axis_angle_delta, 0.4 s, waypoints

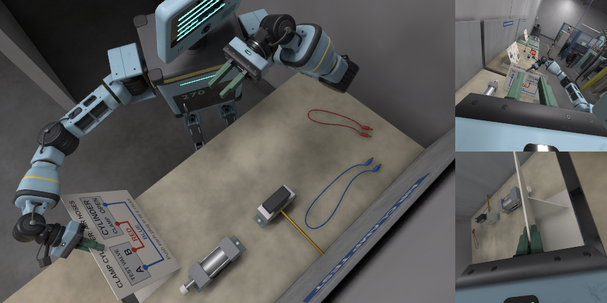R 585 -485 237, 40 61 -69, 35 -79 -50, 3. L 383 19 601, 44 -87 -21, -87 -47 13, 30. Base. Camera 813 -38 1134, -43 5 -90, 28 96 -8

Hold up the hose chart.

right position: -0.2 0.2 -0.5; rotation: -0.78 0.62 0.04 1.0; gripper: 0.1
left position: 0.1 0.0 -0.1; rotation: -0.33 0.17 0.93 0.1
base: 0.1 -0.1 0.1
